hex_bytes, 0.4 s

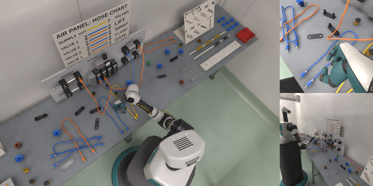R 4 1333 462, 9 76 -64, -85 40 35, 11, tips 18 29 106, 18 65 107, 7 44 74, -10 40 66, -21 39 59. Base. Camera 2301, 10 90 43, 99 -11 0

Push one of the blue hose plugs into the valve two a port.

83F73B947926636332E30800800800800800800800800800800800800800800800800800800
